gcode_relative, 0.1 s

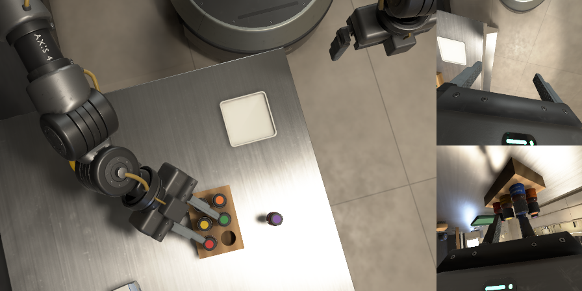R 737 -331 74, 55 53 -64, -69 72 0, 36. L 528 3 160, 0 0 -100, 0 100 0, 110. Camera 722 -305 928, -13 4 -99, 26 97 0

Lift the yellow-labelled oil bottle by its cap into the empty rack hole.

T1 G91 G1 X0.0 Y0.0 Z8.1 A0.0 B0.0 C0.0 S34.8
